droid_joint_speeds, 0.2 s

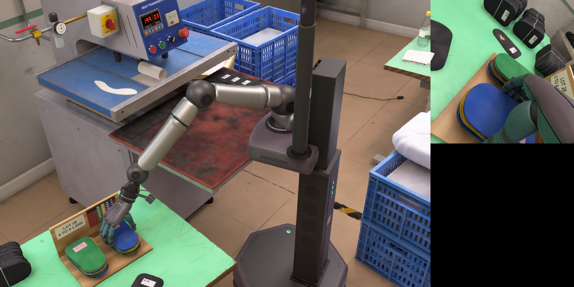R joints -52 71 5 60 34 15 -51, 430 605 61, 1 3 -100, 30 95 3, 88, tips 15 -7 124, 21 96 125, 4 97 125, -12 97 121, -28 97 106. Torso joints 722. Base. Camera -477 1481 1296, 41 -71 -58, -88 -47 -5

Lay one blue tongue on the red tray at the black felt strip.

[0.00, 0.00, 0.00, 0.00, 0.00, 0.00, 0.00, 0.09, 0.000, -0.037, -0.009, 0.000, 0.024, -0.002, 0.000, 0.036, 0.001, 0.000, 0.009, 0.002, -0.001, -0.025, 0.008, 0.000, 0.000, 0.000, 0.00]
